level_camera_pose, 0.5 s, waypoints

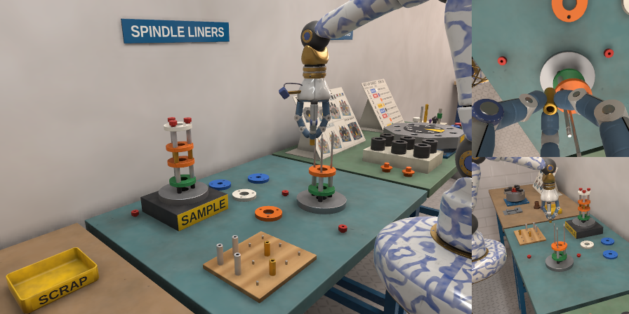R 201 225 936, -1 100 -1, 16 1 99, 10, tips 0 -13 146, 11 6 147, -11 6 147. Base. Camera 1289, -1 29 96, 100 4 0
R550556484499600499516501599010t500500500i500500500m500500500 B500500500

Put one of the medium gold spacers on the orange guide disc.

R557545506499600499485501599000t500504498i494497497m505496497
